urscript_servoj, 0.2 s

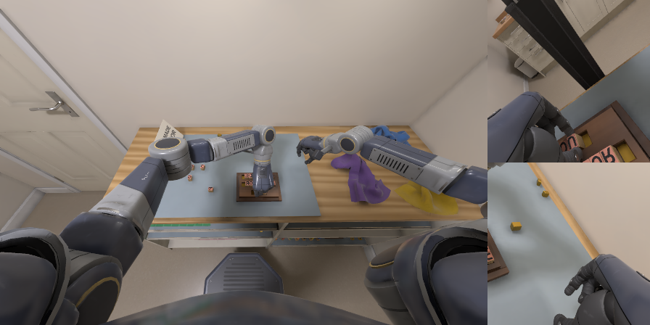R joints 64 83 -107 93 81 -36 2, 523 -255 109, 0 0 -100, 87 50 0, 16, tips 15 25 124, 15 69 125, 6 43 74, -10 40 66, -22 39 60. L joints -9 69 -88 46 104 -98 -125, 396 -55 54, 0 0 -100, 100 1 0, 7, tips 15 -31 124, 15 -61 125, 7 -45 62, -11 -43 56, -22 -42 51. Torso joints 662. Base. Head 0 54. Camera 107 -2 663, 58 0 -82, 0 -100 0
servoj([1.1251, 1.4485, -1.8715, 1.6231, 1.4058, -0.6319, 0.0314]) # right
rq_move(213) # right
set_thumb([0.015, 0.025, 0.124]) # right
set_index([0.015, 0.069, 0.125]) # right
set_middle([0.006, 0.043, 0.074]) # right
set_ring([-0.010, 0.040, 0.066]) # right
set_little([-0.022, 0.039, 0.060]) # right
servoj([-0.1493, 1.2026, -1.5311, 0.8049, 1.8096, -1.7094, -2.1756]) # left
rq_move(236) # left
set_thumb([0.015, -0.031, 0.124]) # left
set_index([0.015, -0.061, 0.125]) # left
set_middle([0.007, -0.045, 0.062]) # left
set_ring([-0.011, -0.043, 0.056]) # left
set_little([-0.022, -0.042, 0.051]) # left
set_torso([0.662])
set_base([0.000, 0.000, 0.0000])
set_head([-0.0009, 0.9508])

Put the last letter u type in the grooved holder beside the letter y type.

set_index([0.015, 0.068, 0.125]) # right
set_middle([0.006, 0.044, 0.073]) # right
set_ring([-0.010, 0.041, 0.065]) # right
set_little([-0.021, 0.039, 0.060]) # right
servoj([-0.1532, 1.2009, -1.5300, 0.7990, 1.8081, -1.7085, -2.1786]) # left
rq_move(255) # left
set_thumb([0.015, -0.032, 0.123]) # left
set_index([0.015, -0.060, 0.125]) # left
set_ring([-0.010, -0.043, 0.056]) # left
set_little([-0.021, -0.042, 0.051]) # left
set_base([0.000, 0.000, 0.0001])
set_head([-0.0021, 0.9502])
